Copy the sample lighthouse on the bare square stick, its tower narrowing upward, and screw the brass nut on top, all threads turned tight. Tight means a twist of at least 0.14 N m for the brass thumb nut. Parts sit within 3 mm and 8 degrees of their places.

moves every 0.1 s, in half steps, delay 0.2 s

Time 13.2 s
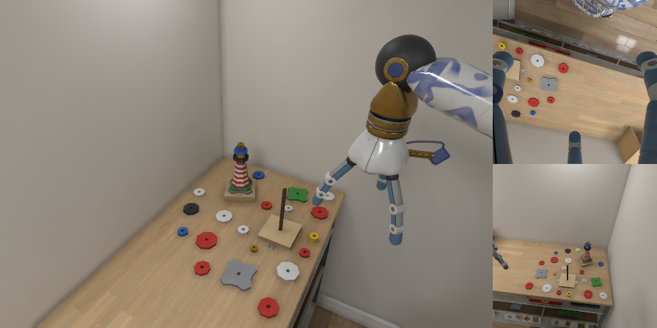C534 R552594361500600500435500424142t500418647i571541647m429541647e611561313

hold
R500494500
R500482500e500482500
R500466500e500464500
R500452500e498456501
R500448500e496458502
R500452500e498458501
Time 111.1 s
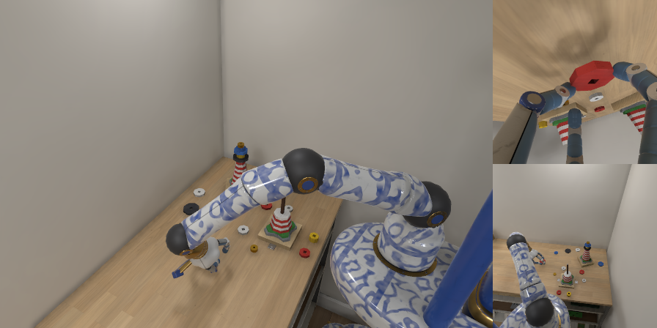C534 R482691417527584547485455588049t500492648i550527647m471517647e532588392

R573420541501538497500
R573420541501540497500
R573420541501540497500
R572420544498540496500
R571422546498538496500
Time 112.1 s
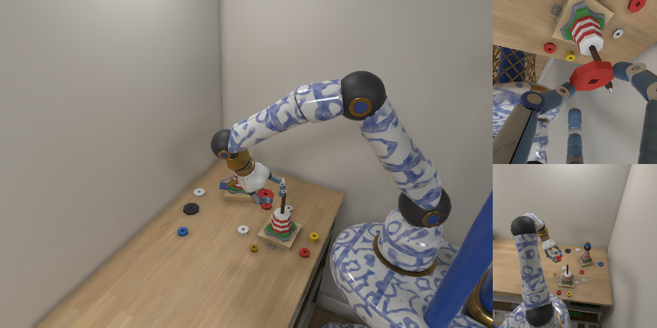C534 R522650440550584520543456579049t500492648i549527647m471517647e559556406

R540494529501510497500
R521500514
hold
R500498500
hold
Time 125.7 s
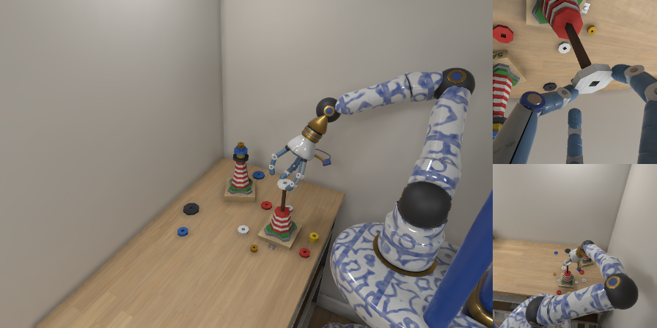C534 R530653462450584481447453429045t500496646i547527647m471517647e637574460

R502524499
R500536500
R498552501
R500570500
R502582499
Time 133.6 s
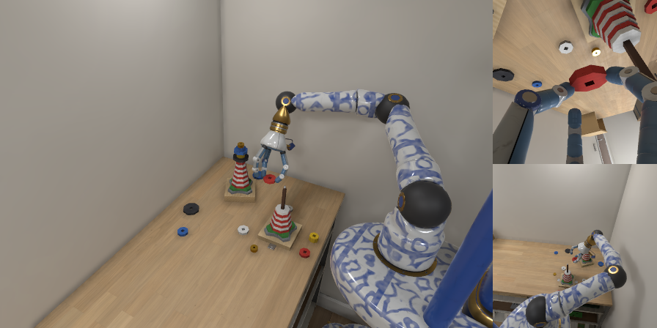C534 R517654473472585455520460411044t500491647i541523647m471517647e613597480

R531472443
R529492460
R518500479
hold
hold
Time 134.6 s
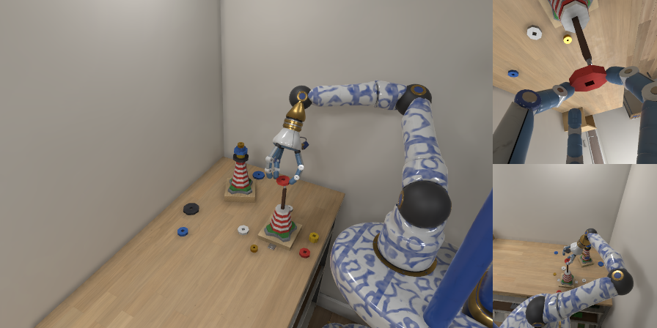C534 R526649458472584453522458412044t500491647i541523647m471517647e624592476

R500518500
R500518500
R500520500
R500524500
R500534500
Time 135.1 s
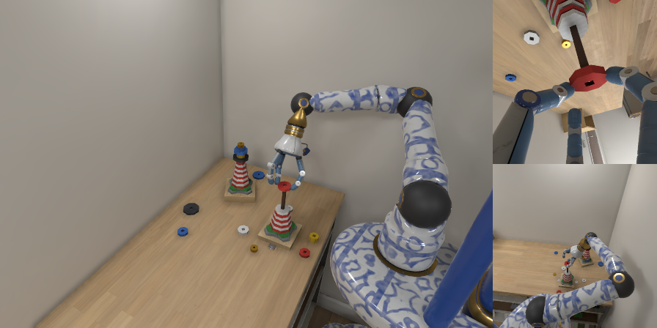C534 R526654458472584453522458412044t500491647i541523647m471517647e624594477

R500548500
R499564498
R499572498
R500562500e497532511
R500544500e497524508
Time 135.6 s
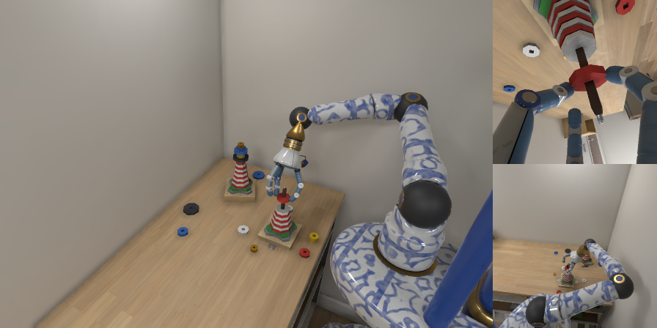C534 R526669458472584453522458412044t500490647i542522647m471517647e623600479

R500524500e497510504
Re500502500
hold
hold
Rt500502500i509505500
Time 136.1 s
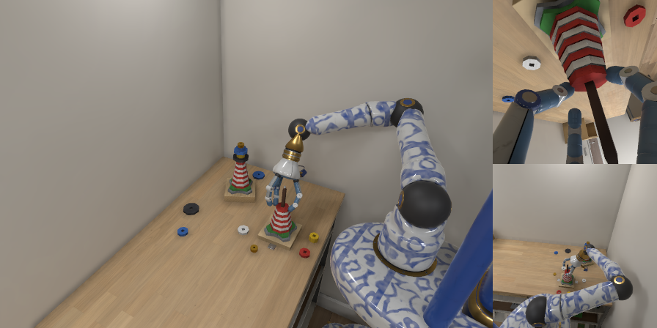C534 R526675458472584453522458412044t500490647i542523647m471517647e623604480

Rt500504499
Rt500505499i509506500
Rt500505498i506504499
Ri501501500
Ri499499500
Rt500502498
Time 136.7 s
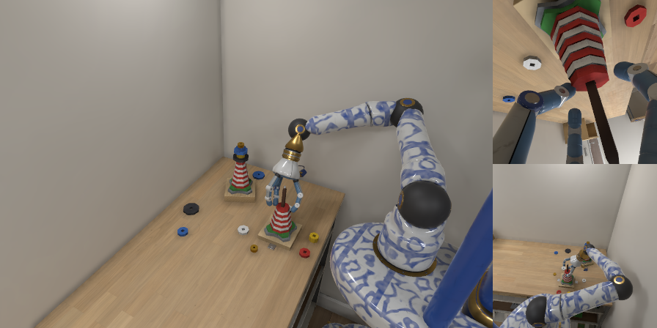C534 R526675458472584453522458412051t500493647i552529647m471517647e623604480

Rt500501498
Rt500500498
Rt500499499
Rt500499500
Rt500501501
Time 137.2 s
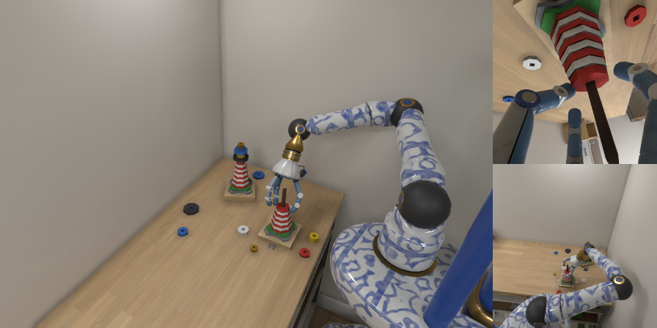C534 R526675458472584453522458412050t500491646i550528647m471517647e623604480

R501496502t500505500
R502484512t500507499
R503472523t500507499
R494470537t500503500
R481476546t500497501
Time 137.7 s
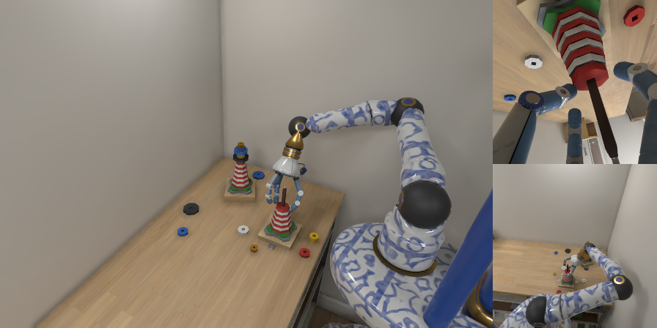C534 R527672461472584453522458412047t500497646i550528647m471517647e623603480

R464494552499500498500t500495501i500501500
R449512553
R437534539499498498500
R431552520499498498500t500499500
R430570496501500497500e421550509
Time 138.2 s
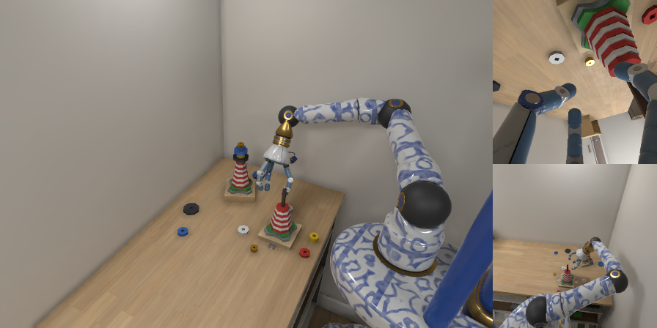C534 R516672473474583451522456413049t500493647i550528647m471517647e610607483

R429582476501500497500
R435582466
R444572466
R458554470
R469536480
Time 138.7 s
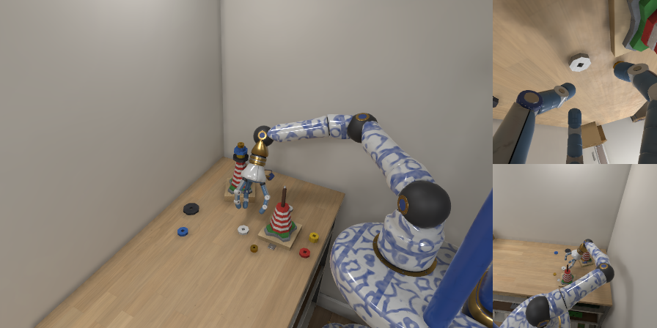C534 R498692468476583450522455414050t500492647i550528647m471517647e591620483

R484518490
R495506496
hold
hold
R497512486
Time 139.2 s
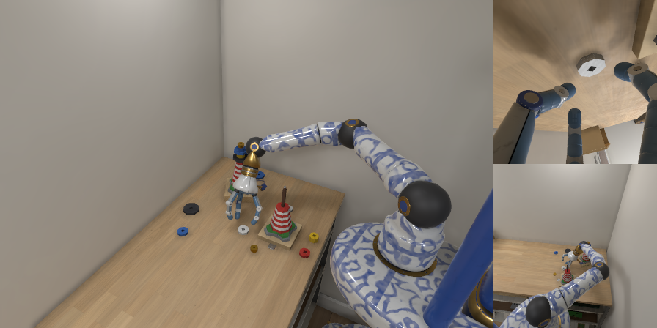C534 R494697465476584451522456413050t500492647i550528647m471517647e587623482

R495526473501498502500
R496532479
R498530492
R501518497
R501506497
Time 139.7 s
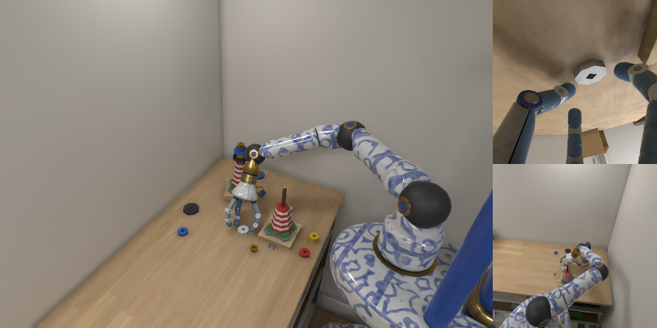C534 R493703461475584451523456413050t500492647i550528647m471517647e585625482

hold
Ri500501500
Ri491495500
hold
Ri492495500
hold
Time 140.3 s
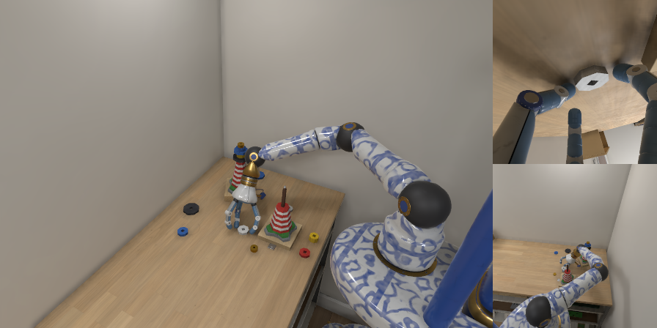C534 R493704461475584451523456413045t500492647i544526647m471517647e585626482

hold
Ri497499500
Ri496498500
Rt500500499i495497499
Ri495497499
hold
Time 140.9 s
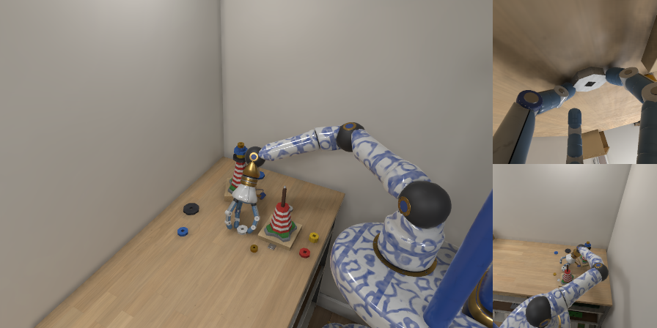C534 R493704461475584451523456413043t500492647i540524647m471517647e585626482

hold
R500476500t500502500
R501448502t500503500e510474502
R505418502500502500500e517458502
R513396504500506500500e530442502
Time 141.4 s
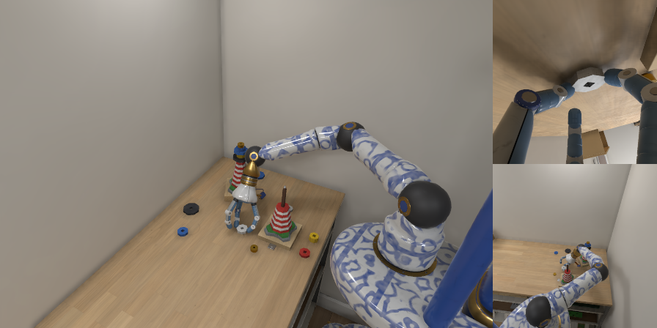C534 R493701461475584451523456413042t500491647i539523646m471517647e586623482

R527386509500520500500
R540384513500536500500
R553388515501548502500
R562394515501554502500
R572402512500554500500e611404454
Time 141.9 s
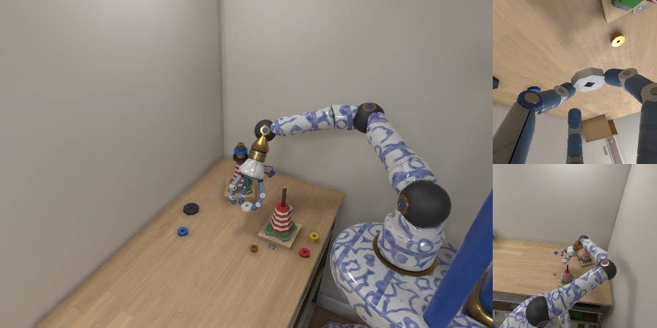C534 R500672464466584459505458410042t500492647i539524646m471517647e604600481

R578410507500552500500
R584430497498544501500
R583452486498536501500
R568478483500526500500
R549498481499514498500
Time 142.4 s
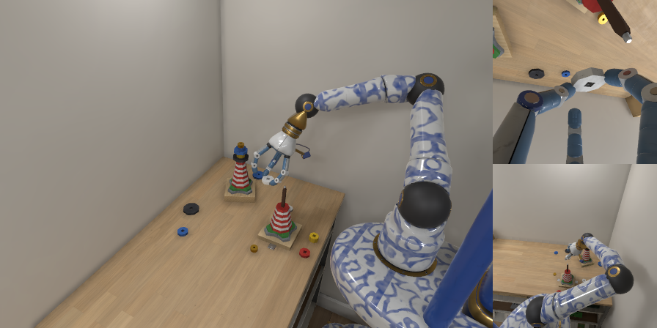C534 R521649466450584480464459417042t500492647i539524646m471517647e633576463

R526502489497506499500
hold
R500500500
hold
R499502498
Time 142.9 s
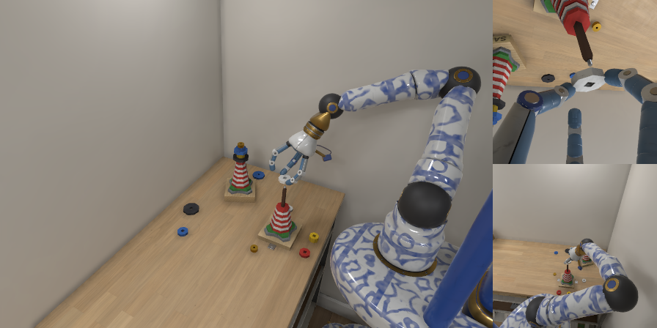C534 R529647463448584485455458421042t500492647i539524646m471517647e639572458

R503506492503500501500
R504512487504502500500
R502514490504502500500
R500516496
R500518500
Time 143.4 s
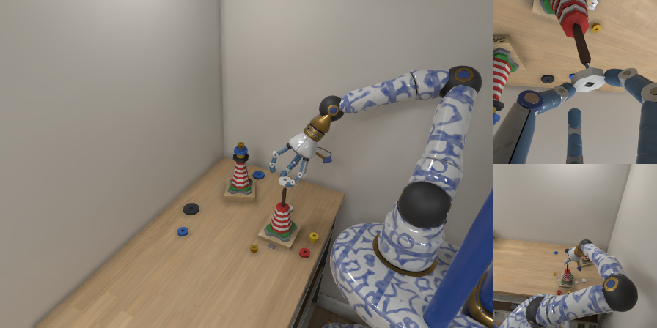C534 R530649461448585487454460420042t500492647i539524646m471517647e638570456

R500518500
R500520500
R500524500
R500532500
R500542500
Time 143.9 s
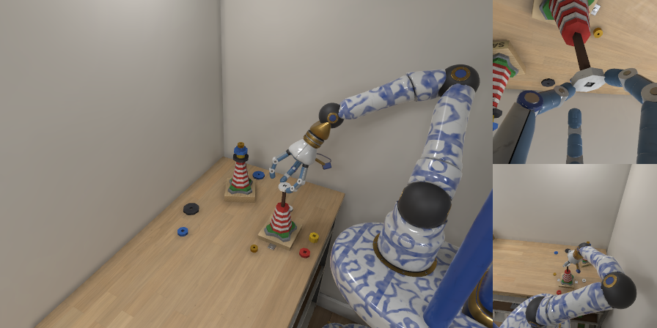C534 R530655461448584488454460420042t500492647i539524646m471517647e637571458

R500554500
R500562500
R502554499
R502538499
R500520500
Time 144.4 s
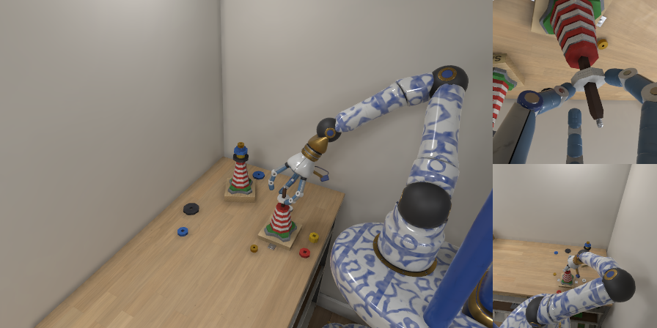C534 R530669461448584487455460420042t500492647i539523646m471517647e631573462

R500506500
hold
hold
Rt500500499i508504500
Ri509505500
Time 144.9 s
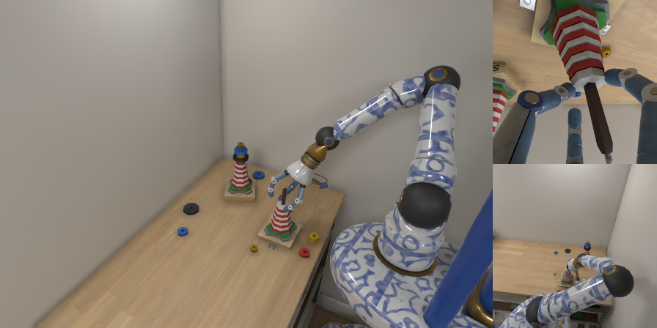C534 R530673461448584488454460420042t500492647i539524646m471517647e629573463

Rt500500498i509505500
Ri504503500
Rt500501499i499500500
Rt500501501
Rt500503500
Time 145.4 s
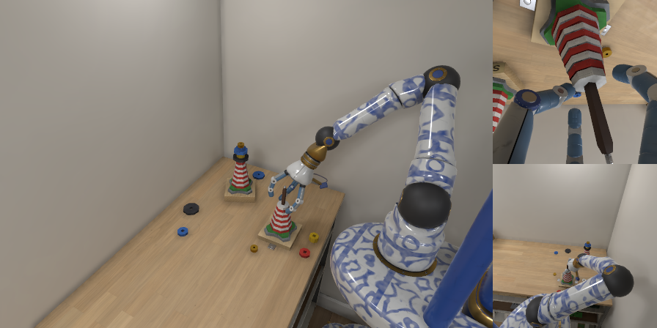C534 R530673461448585488454460420049t500492645i548529647m471517647e629573463

Rt500505500i499499500
Rt500504500
Rt500502501
Rt500499500
Rt500498499
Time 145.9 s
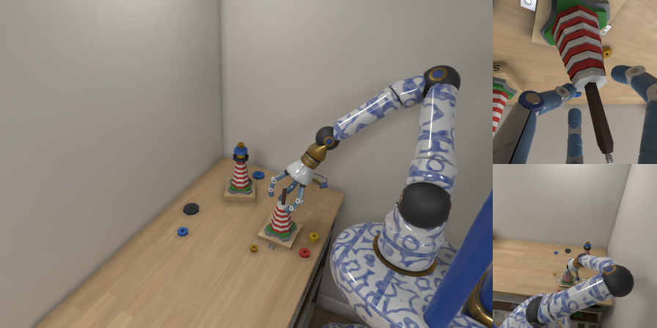C534 R530673461448585488454460420046t500494647i546528647m471517647e629573463

R502498499t500497498
R509486509t500497498
R520474517t500497499
R532476522500502500500t500500501
R542484528500504500500t500502501
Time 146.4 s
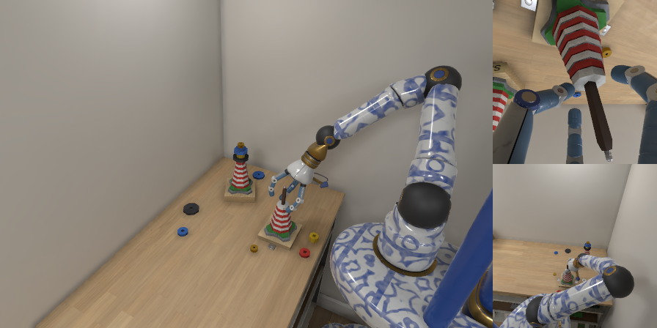C534 R531670462448585488454460420048t500490645i546528647m471517647e634574462

R560492539498512501500i501500500
R581494548498522501500
R597494553497534499500
R604496557496540500500
R606498558496544500500
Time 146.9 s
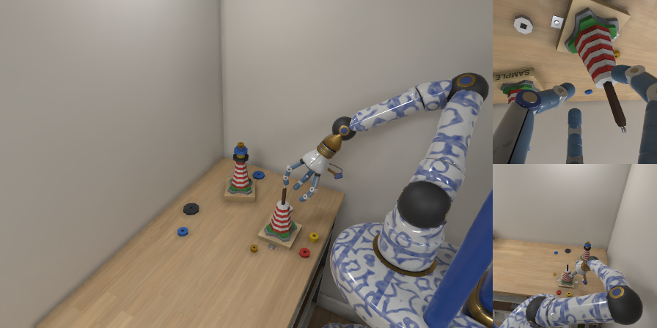C534 R548667473446584494445459427048t500492646i546527647m471517647e652576452

R607500555496544500500e556500430
R596504551497538499500e546506445
R584508549498530501500e533508460
R563510539500520500500e521508476
R543508527499512498500
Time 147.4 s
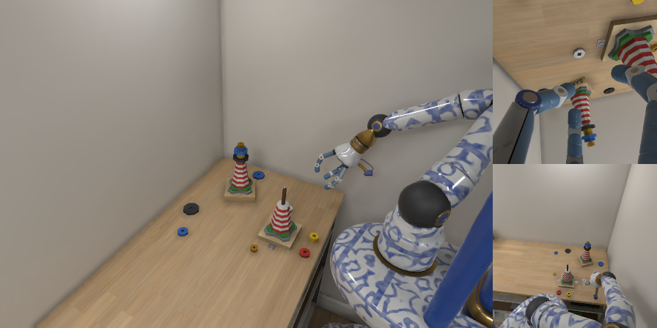C534 R576667488446584511422456454048t500492646i547527647m471517647e667577435

R522504516499506498500
hold
hold
hold
B500502500
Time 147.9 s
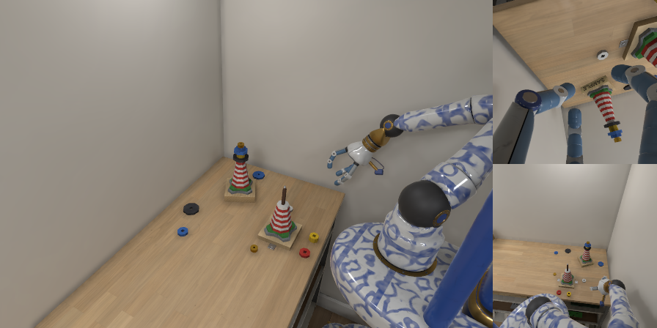C534 R584668493447584515419456461048t500492646i547527647m471517647e669579434

B498507500
B496514500
R501498497 B495522500
B494529500
B492534500
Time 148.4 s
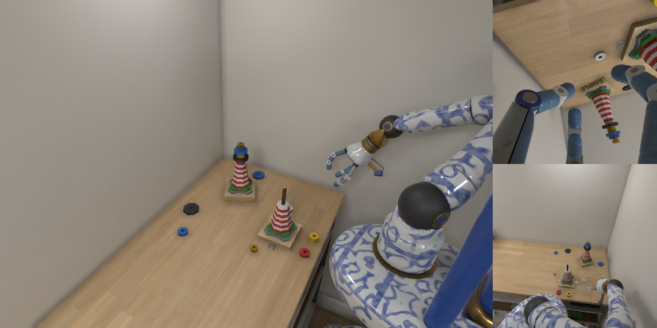C534 R582668489448584515419456461048t500492646i547527647m471517647e666579428

B491539500
B490543500
B490545499
B489547499
B489547500
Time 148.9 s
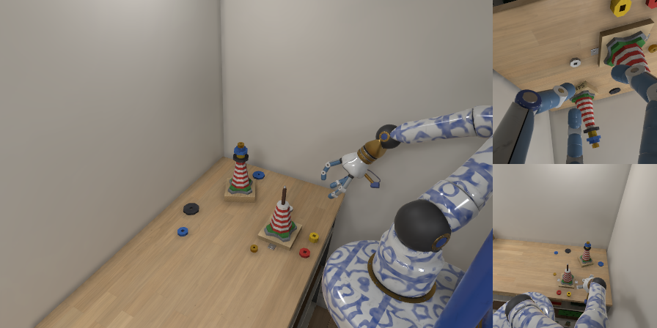C534 R572668471448584515419456461048t500492646i547527647m471517647e656579409

B490545500
B490542500
B491539500
B492534500
B494528500
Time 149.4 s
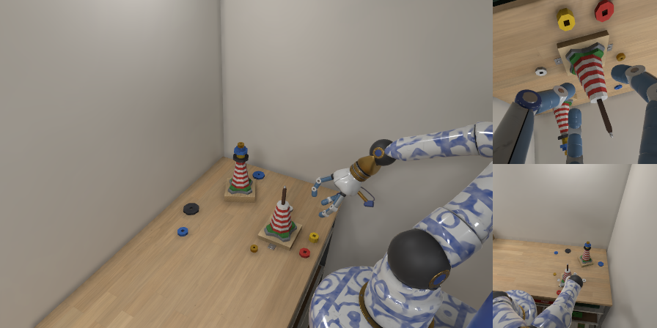C534 R560668448448584515419456461048t500492646i547527647m471517647e644579387

B495522500
B497514500
B498506500
hold
hold
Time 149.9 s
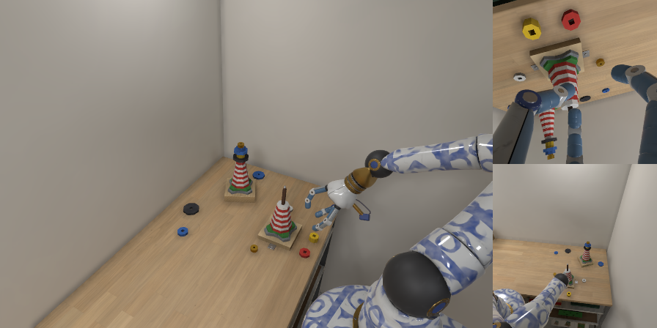C534 R554668437448584515419456461048t500492646i547527647m471517647e639579377

hold
hold
R500506500e500508500
R500522500e500522500
R500538500e500536500
